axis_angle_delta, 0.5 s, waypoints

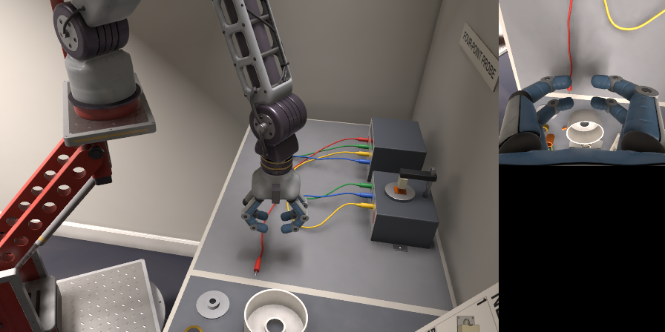R 451 -455 88, 2 0 -100, 92 -40 2, 25, tips 19 -21 131, 18 20 130, -18 21 131, -18 -20 131. Base. Camera 172 -1034 675, 30 77 -56, 94 -35 1

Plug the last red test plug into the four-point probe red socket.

position: -3.2 -0.4 -4.6; rotation: 0.02 0.14 -0.99 7.1; thumb: 0.0 0.0 0.0; index: 0.0 0.0 0.0; middle: 0.0 0.0 0.0; ring: 0.0 0.0 0.0
base: 0.0 0.0 0.0
